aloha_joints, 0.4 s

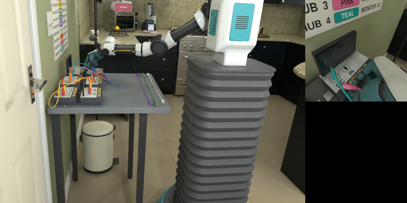R joints 46 21 40 -5 -43 74, 674 -504 928, 50 19 -84, 35 -94 0, 1, tips 15 36 125, 17 58 126, 7 45 64, -10 42 57, -22 41 52. Torso joints 415. Base. Camera 543 1217 1338, -16 -93 -34, -99 15 6
[0.797, 0.362, 0.694, -0.096, -0.742, 1.289, 0.01, 0.015, 0.036, 0.125, 0.017, 0.058, 0.126, 0.007, 0.045, 0.064, -0.010, 0.042, 0.057, -0.022, 0.041, 0.052, 0.415, 0.000, 0.000, 0.000]

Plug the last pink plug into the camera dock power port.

[0.793, 0.375, 0.753, -0.096, -0.798, 1.205, 0.00, 0.016, 0.047, 0.122, 0.018, 0.048, 0.123, 0.007, 0.045, 0.064, -0.010, 0.042, 0.057, -0.021, 0.041, 0.052, 0.415, 0.000, 0.000, 0.000]
